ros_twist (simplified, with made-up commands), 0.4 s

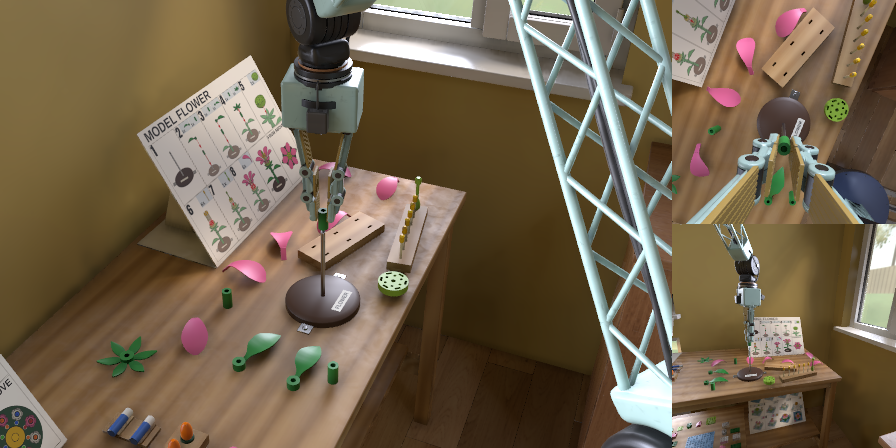R 613 -432 217, 0 0 -100, -97 -23 0, 16. Base. Camera 181 591 943, 31 -77 -57, -93 -38 1

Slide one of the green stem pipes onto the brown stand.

twist: {linear: {x: 0.000, y: 0.000, z: -0.021}, angular: {x: 0.00, y: 0.00, z: 0.00}}
gripper: {position: 0.007}
cmd_vel: {linear: {x: 0.000, y: 0.000}, angular: {z: 0.000}}
